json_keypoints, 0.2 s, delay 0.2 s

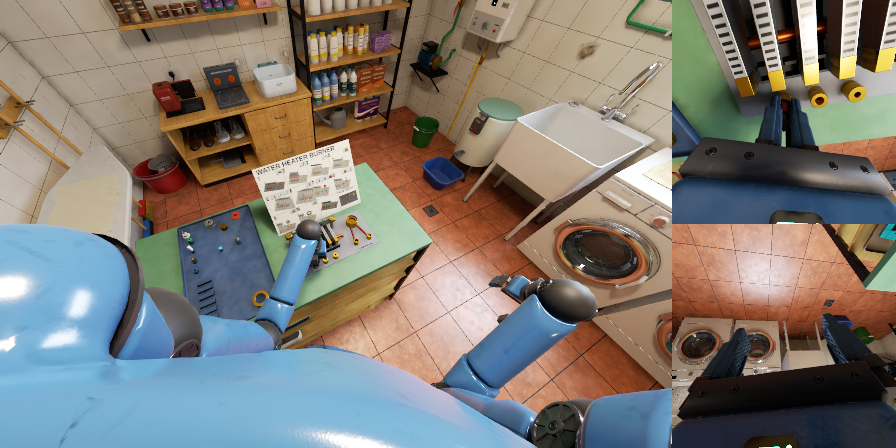R 390 -410 1107, 37 -23 -90, 53 85 0, 94. L 446 181 913, 0 0 -100, 32 -95 0, 12. Base. Camera 101 16 1718, 55 13 -82, 23 -97 0
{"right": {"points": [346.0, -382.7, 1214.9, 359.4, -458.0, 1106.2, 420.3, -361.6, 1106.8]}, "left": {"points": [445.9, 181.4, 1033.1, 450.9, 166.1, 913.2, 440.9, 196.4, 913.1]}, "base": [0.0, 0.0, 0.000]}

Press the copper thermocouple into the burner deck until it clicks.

{"right": {"points": [345.5, -382.9, 1214.7, 359.0, -458.2, 1106.1, 419.9, -361.8, 1106.7]}, "left": {"points": [446.3, 181.5, 1032.9, 453.4, 159.4, 912.9, 438.9, 203.0, 912.8]}, "base": [0.1, 0.0, 0.000]}
